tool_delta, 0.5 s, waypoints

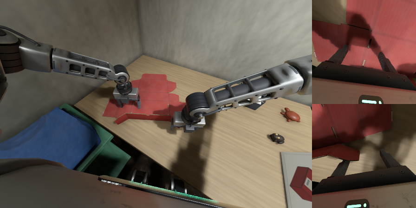R 125 452 211, 1 99 11, 100 0 -7, 90. L -143 465 353, 0 100 0, 100 0 -7, 90. Base. Head 10 52. Camera 479, 0 79 62, 100 0 0

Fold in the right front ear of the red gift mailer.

R547531509500510500500 L500499512500499500501 B500500500
